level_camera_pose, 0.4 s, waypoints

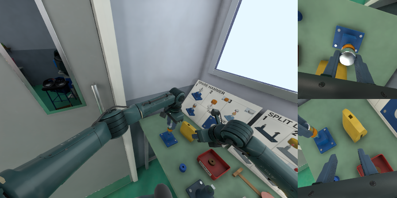R 250 422 308, -5 83 56, 99 -1 11, 46. L 131 453 404, 0 100 1, -45 -1 89, 32. Base. Camera 590, 0 55 83, 100 0 0
R562605327495583556599499511046 L533613351500600501455499589032 B500500500

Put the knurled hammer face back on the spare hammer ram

R562606327495583555599499511046 L533615351500600501540499592022
